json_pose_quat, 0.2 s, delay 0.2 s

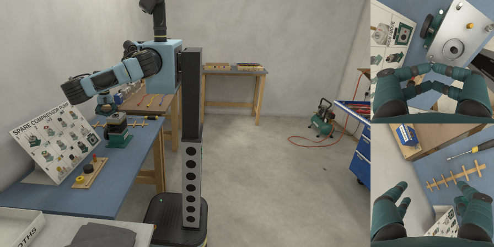R 403 -325 324, 36 -10 -93, -87 32 -37, 93, tips 18 -55 131, 19 55 131, -19 55 131, -19 -55 131. L 362 47 194, -1 0 -100, -89 -45 1, 1, tips 19 8 109, 19 -9 108, -19 -6 108, -19 6 108. Base. Camera -204 1111 667, 11 -90 -42, -99 -12 0
{"right": {"position": [0.403, -0.325, 0.324], "rotation": [0.119, -0.565, 0.803, -0.146], "gripper": 0.093, "thumb": [0.018, -0.055, 0.131], "index": [0.019, 0.055, 0.131], "middle": [-0.019, 0.055, 0.131], "ring": [-0.019, -0.055, 0.131]}, "left": {"position": [0.362, 0.047, 0.194], "rotation": [0.001, 0.852, -0.524, -0.003], "gripper": 0.001, "thumb": [0.019, 0.008, 0.109], "index": [0.019, -0.009, 0.108], "middle": [-0.019, -0.006, 0.108], "ring": [-0.019, 0.006, 0.108]}, "base": [0.000, 0.000, 0.000]}

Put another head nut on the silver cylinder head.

{"right": {"gripper": 0.094}, "left": {"position": [0.362, 0.047, 0.189], "rotation": [-0.001, 0.852, -0.524, 0.001], "gripper": 0.000, "thumb": [0.019, 0.006, 0.108], "index": [0.019, -0.007, 0.107], "middle": [-0.019, -0.005, 0.106], "ring": [-0.019, 0.005, 0.106]}}
